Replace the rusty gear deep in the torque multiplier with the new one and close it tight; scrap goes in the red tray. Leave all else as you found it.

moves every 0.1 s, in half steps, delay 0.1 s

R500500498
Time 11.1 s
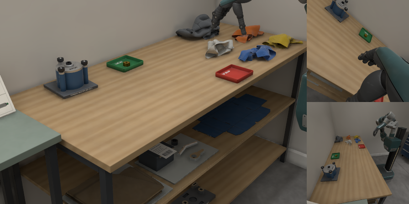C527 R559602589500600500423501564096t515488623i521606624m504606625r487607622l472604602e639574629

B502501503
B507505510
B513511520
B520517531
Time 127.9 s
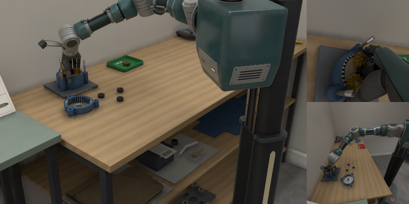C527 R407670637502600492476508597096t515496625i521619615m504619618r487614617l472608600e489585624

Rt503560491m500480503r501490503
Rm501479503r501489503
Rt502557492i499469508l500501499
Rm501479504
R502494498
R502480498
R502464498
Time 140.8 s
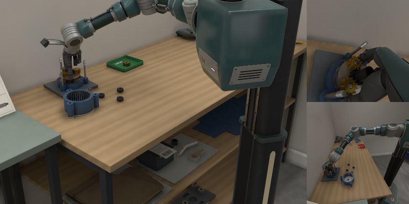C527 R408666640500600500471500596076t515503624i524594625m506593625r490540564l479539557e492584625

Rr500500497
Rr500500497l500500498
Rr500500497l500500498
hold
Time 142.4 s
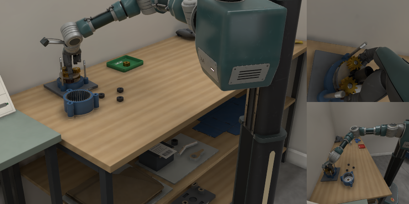C527 R408665640501600500471500596075t515503625i525593625m506593625r489542556l478542551e493584626

hold
hold
R502474498
R502462498
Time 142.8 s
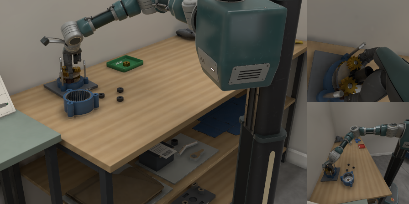C527 R408665640501600500471500596075t515503625i525593625m506593625r489542556l478542551e493584626

R502452498
R503448496
R503442496
R505440497
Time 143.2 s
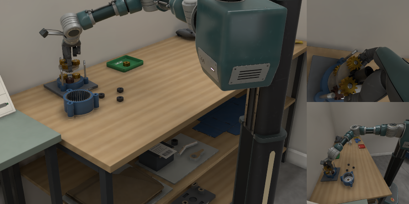C527 R408655640500600500471500596075t515503625i525593625m506593625r489542556l478542551e495582627

R504438499
R502438498
R503442496
R506448497
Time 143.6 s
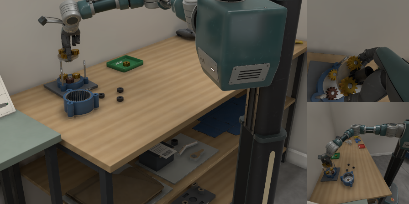C527 R408644640500600500471500596075t515503625i525593625m506593625r489542556l478542551e498580628

R522460501
R540474506
R565490511
R583500514
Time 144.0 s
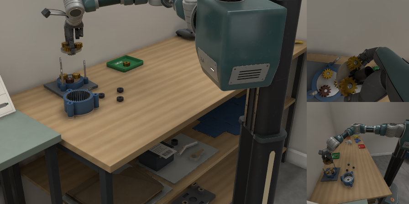C527 R413638641500600501471500596075t515503625i525593625m506593625r489542556l478542551e502578630

R591506517
R591508517e576488517
R587514514e575494513
R585518514t505556485i496468497r500501500e572486506
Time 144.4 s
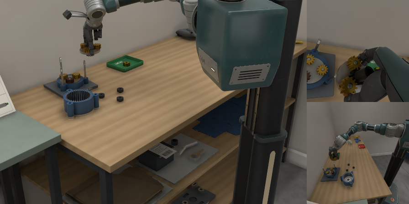C527 R430640645500600501471499596075t515503625i525593625m506593625r489542556l478542551e519574635

R581528513e566482503
R579536515e559484500
R575542513e547488498
R575548513e539488497
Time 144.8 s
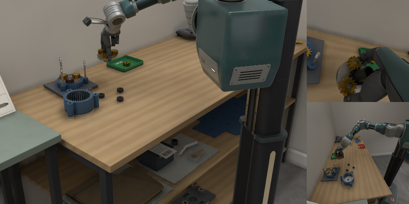C527 R449649649500600500471500596075t516503625i524593625m506593625r490543556l478542551e534571636

R571548512e537490495
R571550514
R569550512
R563552511
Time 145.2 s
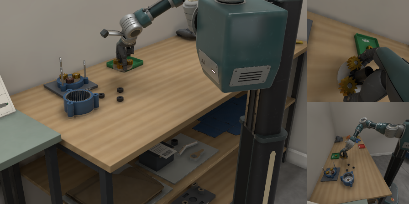C527 R464661652500600500471500596075t516503625i524593625m506593625r490543556l478542551e542569635

R548556507
R530552504
R512538500
R502520498t503556485m501472495
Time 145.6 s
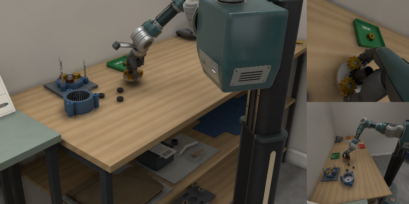C527 R473674654500600500471500596075t516503625i524593625m506593625r490543556l478542551e543569635

R500504498
hold
hold
R500494498
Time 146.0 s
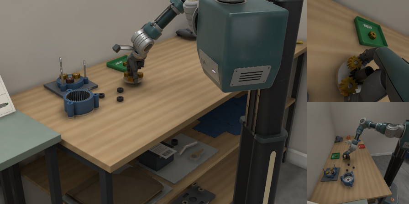C527 R473676654500600500471500596075t515503625i524593625m506593625r490543556l478542551e541570635

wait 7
R500494498
hold
hold
hold
R500498498t502546491i497474499m501477497
Rt500518500i499490501m501491500
Rt500499500i500501500m500501500
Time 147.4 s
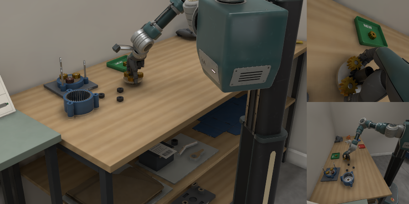C527 R473676654500600500471500596076t515503625i524593625m506593625r490543556l478542551e541570635

Ri500501500m500501500
Rt500499500i500502500m500502500
Rt500499500i500502500m500502500
Rt501496500i500505500m500505500r500500501l500500501
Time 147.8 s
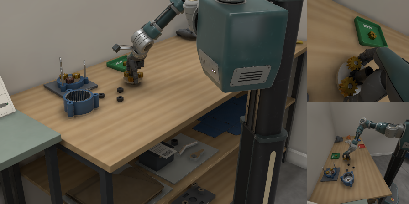C527 R473675654500600500471500596082t515499624i524596625m506596626r490543556l478542551e541570635

Rt500490499i500508500m500510500r500498503
Ri500508499m500509500r500499503l501498505
Rt500495499r500498506l501499503
Rt500500501i499500500m500500499r500500504
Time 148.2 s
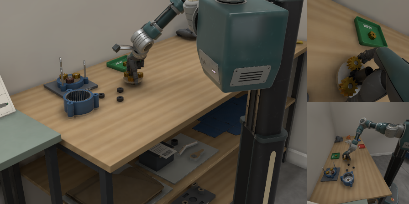C527 R473675654500600500471500596096t515490623i524605624m506605626r490542559l478540554e541570635

R503488496i499497501m500498500r500500504l501498503
R503474496m500497500r500500502l501498503
R500452498r500500502l500499504
R500436498r500500502l500500502
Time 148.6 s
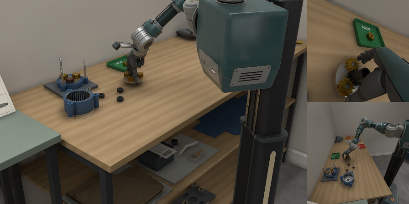C527 R473673653500600500471500596096t515490624i523603625m506604625r490541564l479538557e543569635

R502432498i500499500
R501440496r500499501
R501464496
R500486498
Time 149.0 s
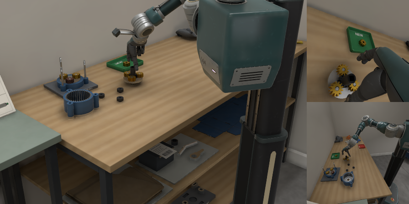C527 R474658653500600500471500596096t515491624i523602625m506603625r490541566l479538559e550564633

hold
hold
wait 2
R498500498
R496500497
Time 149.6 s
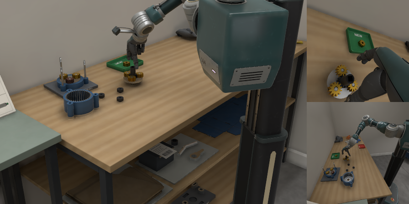C527 R474658653500600500471500596096t515491624i523602625m506603625r490540566l479538559e551563632

hold
hold
hold
Rm500499500
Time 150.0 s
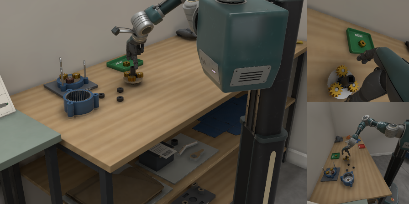C527 R473658653500600500471500596096t515491624i523602625m506603625r490540566l479538559e550563633

Rt500499500i498501500m499486499
Rt500498499i495503499m498462488
Rt500497499i493503498m499448465
Rt500497499i494502499m501458454
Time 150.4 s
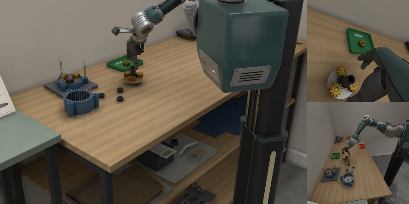C527 R473658653500600500471500596084t515490624i520604625m505575619r490540566l479538559e550563633

Rm501480464
Rm501495483
Rm500499494
hold
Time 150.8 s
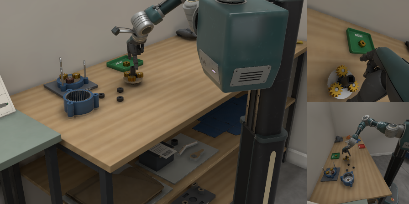C527 R473658653500600500471500596072t515488623i515606624m506544576r490540566l479538559e550563633

R489496494t500511502i500496502
R465488491500496500500t500516502i500490502
R439478485500492500500t500516501i500489501e464518509
R420472481500490500500t500511500i500487500e456520510
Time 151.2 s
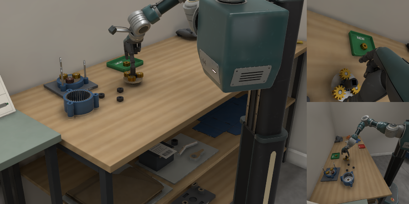C527 R468656652500600500469500595056t515500625i515598626m506543575r490540566l479538559e548564633

R408468479500488500500t500510500i500489500e444520510
R404466478500486500500t500513500i500488500e438522510
R402466478500486500500t500513500i500488500e432526507
R402474478502486500500i500489500
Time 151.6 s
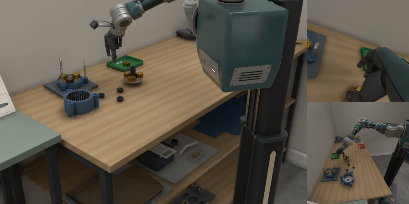C527 R448649648500600500460500592034t515514625i515583626m506543575r490540566l479538559e537568635

R402482478502486500500t500502499i500495499l500501500
R402488478500486500500t502519496i502480496m501500497r500500498l500501498
R402494478500488502500t500501500i500497500m501500500r501500500l501500500
R402498478500488502500t501512498i501487498m500500499r500500499l501500500
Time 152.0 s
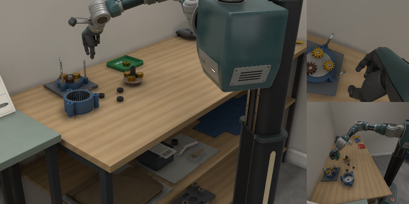C527 R427646644501600500451500587012t516528623i516566624m506543573r490540565l478539558e521574635

R410500479502488500500t499492502i499507502m500500501r500500501l500500501
R428500482502490500500t499494501i499506501l500500501
R453498487502494502500m500500501
hold
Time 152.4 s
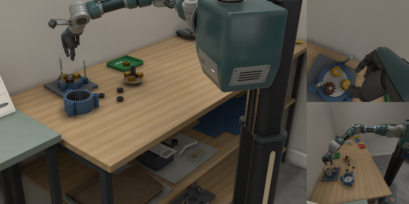C527 R408647640501600500444500583019t515523624i516571625m506543574r490540566l479539560e505579631

R500498498
hold
hold
hold
R502498498
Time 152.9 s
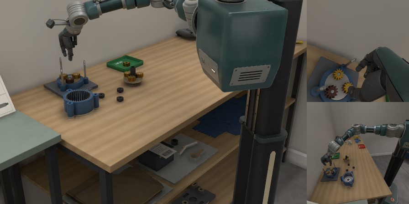C527 R407647640500600501444499583022t515521624i515573625m506543574r490540566l479539560e503579630

R504498499
hold
R504498499
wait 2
R505496491497512506500
R509492481494526511500
R509492477496532512500
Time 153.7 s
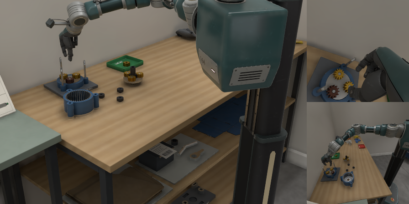C527 R408647639497600499449499586022t515521624i515573625m506543574r490540566l479539560e503579630

R509492477496532512500
R507494477494532513500
R507498479494530513500
R506508485497526510500
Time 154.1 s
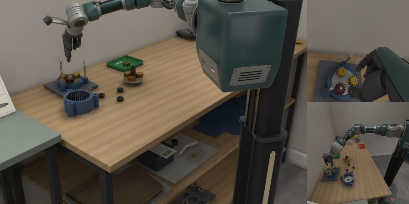C527 R409645634487599497471499596022t515521624i515573625m506543574r490540566l479539560e502580630

R506516489497518506500
R505512495499510504500
hold
R502498498500500500500
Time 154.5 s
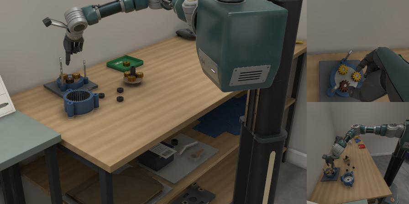C527 R409648632483598498483499599022t515521624i515573625m506543574r490540566l479539560e501580630

R502498498
R502502498
R502520498
R502540498
R502552498
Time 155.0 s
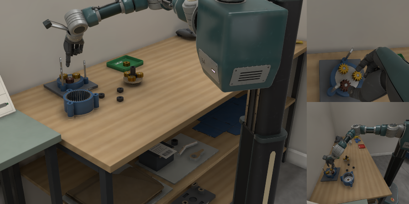C527 R409651632483599497483500599022t515521624i515573625m506543574r490540566l479539560e500581629

R504556499
R504556501
R502554498
R502542498
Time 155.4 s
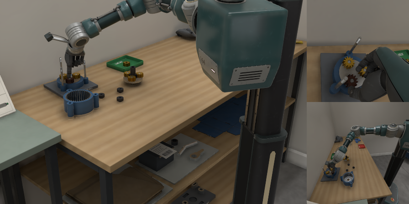C527 R409664632483599497483500598022t515521624i515573625m506543574r490540566l479539560e497584628

R502528498
R504512501
hold
hold
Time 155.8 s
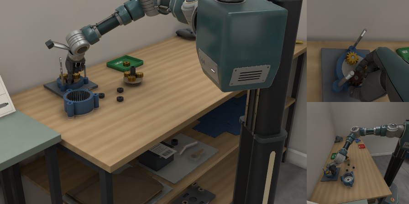C527 R409669632483599497483500598022t515521624i515573625m506543574r490540566l479539560e495586627

hold
hold
hold
R502496498
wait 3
Rt500506500i499495500
hold
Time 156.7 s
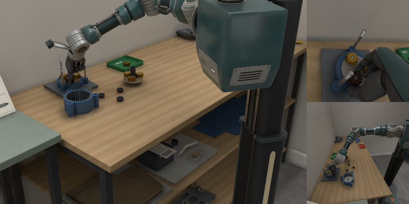C527 R409669632483599497483500598022t515521624i515573625m506543574r490540566l479539560e496586627

Rt500506500i500495500
Rt500501500i500498500
Rt501505499i501494499m500500499r500500499l500500499
Rt501510497i502489497m500500497r500500497l501500497
Rt501513496i502486496
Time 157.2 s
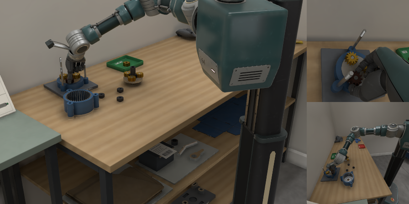C527 R409669632483599497483500598016t515525625i515570626m506543574r490540566l479539560e496586627

Rm500500497r500500497l501501497
Rt501513497m500500497r500500497l501500497
Rm500500497
Rm500500497r500500497l500500498
R502498498
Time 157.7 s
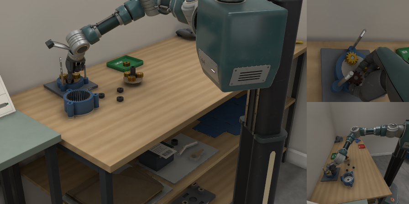C527 R409669633483599497483500599014t515527624i515568625m507543569r490540561l480539555e496586627

Rm500500497r500501497l500501498
hold
Rm500500497l500501498
Rm500501498r499501498e504510501
Re506518501
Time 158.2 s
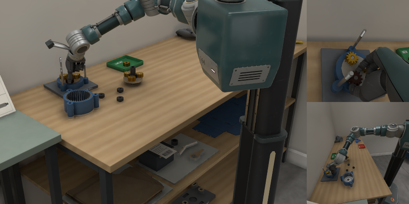C527 R409669633483599497483500598014t515527624i515568625m507543564r490541558l479540552e495586627

hold
Rt502513497m500501499r500502499l500501499e502518498
hold
Re504522499
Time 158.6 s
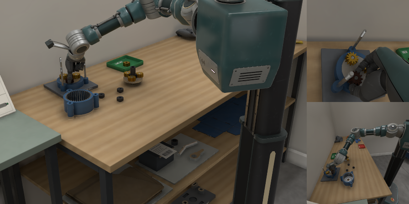C527 R409669633483599497483500599015t515527624i515568625m507545563r490542556l478541551e497589627

hold
Re506524499
Re508526499
Re510526499
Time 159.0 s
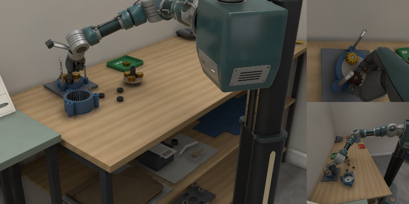C527 R409669633483599497483500599015t515527624i515568625m507545563r490543556l478542551e498592627

R501498496e506528497
Re507532495
Re511532495
Re513538494
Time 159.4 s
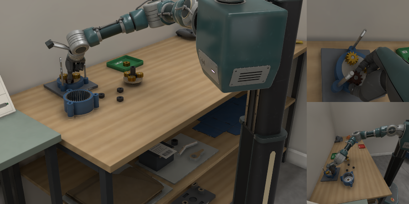C527 R409669633483599497483500599015t515527624i515568625m507545563r490543556l478542551e500598627

R503500496e512546490
Re512552486
Re510554483
R503496496e509552481
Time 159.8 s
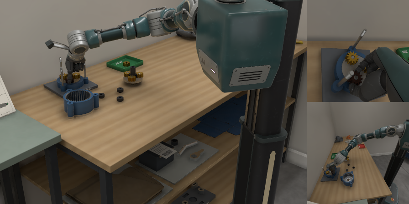C527 R409669633483598497483500599014t515527624i515568625m507545563r490543556l478542551e503607625

R503486496e506528489
R503474496
R503458496
R502448498
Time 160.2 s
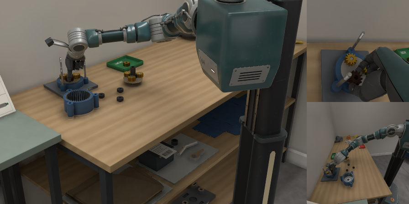C527 R409667633483598498483500599014t515527624i515569625m507545563r490543556l478542551e504613623

R502442498
R502440498
R502440498
R502440498
